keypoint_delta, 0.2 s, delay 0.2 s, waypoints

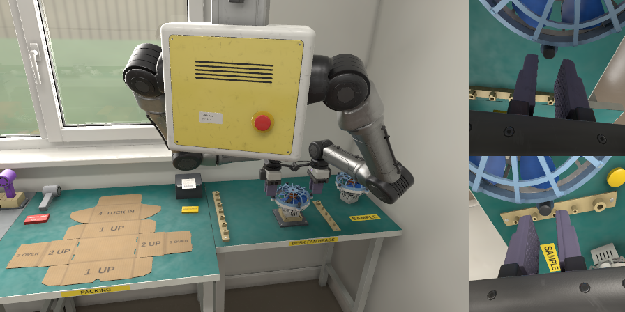R 348 642 1115, 0 100 0, -13 0 99, 21. L 162 642 1089, 0 100 0, 12 0 -99, 21. Base. Camera 1540, 1 41 91, 100 -3 0

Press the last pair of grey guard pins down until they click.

R500481501501500500500500500 L500482501501500500500500500 B500500500
